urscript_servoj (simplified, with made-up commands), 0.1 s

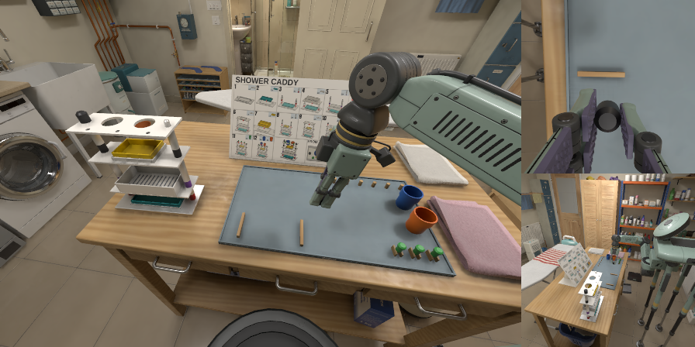R joints 87 110 -63 121 128 -95 -47, 553 -80 156, 0 15 -99, 100 1 0, 20. Torso joints 607. Base. Head 8 42. Camera 238 12 492, 73 10 -68, 14 -99 0
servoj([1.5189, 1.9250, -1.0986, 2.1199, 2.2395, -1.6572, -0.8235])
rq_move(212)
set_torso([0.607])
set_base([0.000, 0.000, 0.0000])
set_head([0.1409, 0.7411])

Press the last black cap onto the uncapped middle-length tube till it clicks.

servoj([1.3895, 1.9517, -1.0557, 2.0866, 2.2720, -1.6718, -0.6958])
rq_move(233)
set_base([0.000, 0.000, -0.0001])
set_head([0.1420, 0.7405])
